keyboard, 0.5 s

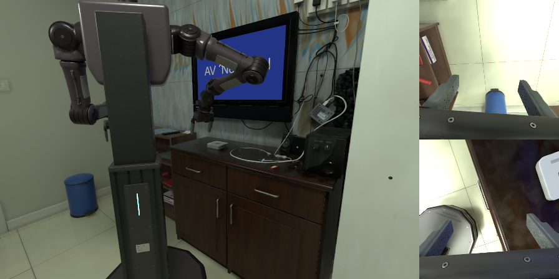R -56 215 1182, -20 94 28, 82 0 58, 110. L -614 267 1279, -11 98 13, -76 0 -65, 88. Base. Camera 1145, 0 22 98, 100 2 0

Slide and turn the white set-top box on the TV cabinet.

R> d1 B 11 -45 -13.6
